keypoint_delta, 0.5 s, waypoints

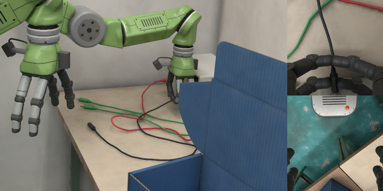R -177 384 879, 0 100 0, 33 0 94, 126, tips 18 -74 147, 18 74 147, -18 74 147, -18 -74 147. L 135 534 1363, 0 100 0, -28 0 96, 0, tips 18 2 129, 18 -9 131, -18 -12 129, -18 10 129. Base. Camera 571, 2 36 93, 100 -5 0

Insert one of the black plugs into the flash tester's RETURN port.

R499500500501500500501500500 L514497505500500501500500501t500482485i500528476m500528480r500474481 B500500500
